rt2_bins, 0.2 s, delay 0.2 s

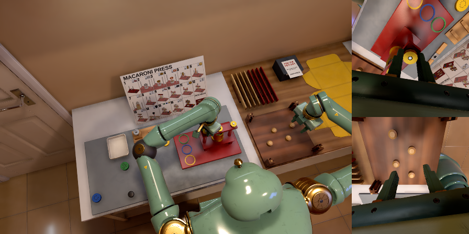R 385 -407 182, 0 0 -100, -97 -23 0, 50. L 461 10 220, 0 0 -100, 89 45 0, 27. Base. Camera 75 193 1240, 43 -6 -90, -26 -96 -5

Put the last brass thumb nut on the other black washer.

0 128 128 128 128 128 128 138 128 128 128 127 128 43 221 128 128 128
